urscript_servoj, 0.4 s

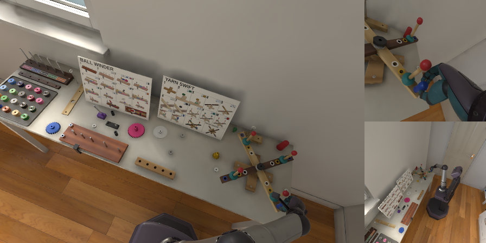R joints 53 23 -2 98 33 26 -46, 421 -413 132, 3 -2 -100, 83 -56 4, 19, tips 15 30 123, 24 65 125, 7 63 125, -10 43 56, -22 42 50. Torso joints 515. Base. Camera 115 79 1058, 50 9 -86, 35 -93 10
servoj([0.9248, 0.3974, -0.0397, 1.7069, 0.5750, 0.4491, -0.8075])
rq_move(203)
set_thumb([0.015, 0.030, 0.123])
set_index([0.024, 0.065, 0.125])
set_middle([0.007, 0.063, 0.125])
set_ring([-0.010, 0.043, 0.056])
set_little([-0.022, 0.042, 0.050])
set_torso([0.515])
set_base([0.000, 0.000, 0.0000])

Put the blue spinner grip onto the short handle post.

servoj([0.9485, 0.4092, -0.0097, 1.7174, 0.5781, 0.4247, -0.8197])
rq_move(242)
set_thumb([0.016, 0.041, 0.120])
set_index([0.023, 0.059, 0.123])
set_middle([0.006, 0.059, 0.123])
set_ring([-0.011, 0.043, 0.055])
set_little([-0.022, 0.041, 0.051])
